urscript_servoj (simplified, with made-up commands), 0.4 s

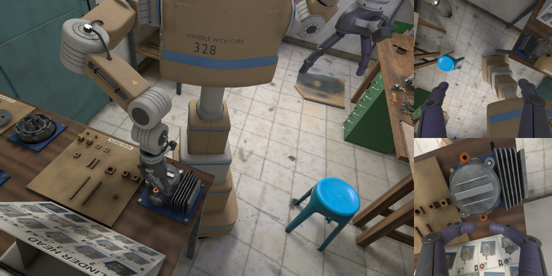R joints 96 21 -113 82 -69 8 107, 438 -217 118, 0 0 -100, 71 71 0, 21, tips 0 -19 130, 0 18 131. L joints 164 10 -140 92 -65 70 -116, 345 221 485, 0 0 -100, 0 -100 0, 126, tips 0 75 146, 0 -74 147. Torso joints 631. Base. Camera 841 -165 790, -66 14 -74, 9 99 10
right: servoj([1.6676, 0.3605, -1.9748, 1.4304, -1.2101, 0.1311, 1.8599])
right: rq_move(213)
right: set_thumb([0.000, -0.019, 0.130])
right: set_index([0.000, 0.018, 0.131])
left: servoj([2.8671, 0.1742, -2.4494, 1.6111, -1.1314, 1.2278, -2.0287])
left: rq_move(0)
left: set_thumb([0.000, 0.075, 0.146])
left: set_index([0.000, -0.074, 0.147])
set_torso([0.631])
set_base([0.000, 0.000, 0.0000])

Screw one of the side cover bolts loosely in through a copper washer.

right: servoj([1.7447, 0.5985, -2.0517, 1.7826, -1.1620, 0.0529, 1.4891])
right: set_thumb([0.000, -0.020, 0.130])
left: servoj([2.8656, 0.1778, -2.4458, 1.6153, -1.1310, 1.2230, -2.0246])
set_torso([0.632])
set_base([0.000, 0.000, 0.0001])
